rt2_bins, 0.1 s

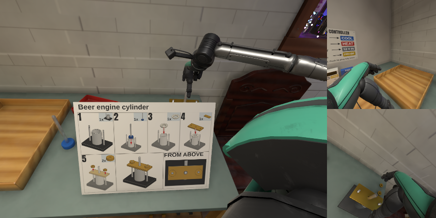R 440 -505 213, 1 -2 -100, 75 -66 2, 96, tips 16 -12 123, 24 106 124, 6 106 125, -10 40 66, -21 39 59. L 485 249 204, 61 -41 -67, -78 -48 -41, 96, tips 15 12 123, 21 -106 124, 4 -106 125, -13 -107 122, -28 -104 102. Base. Head -41 37. Camera 107 -57 556, 54 -53 -65, -65 -75 6

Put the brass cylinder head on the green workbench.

0 128 128 121 128 128 128 0 128 133 129 128 124 129 128 126 128 128 128 128 128 128 128 128 128 128 128 128 128 0 128 128 128 128 128 128 128 128 128 128 128 128 128 128 128 128 128 128 128 128
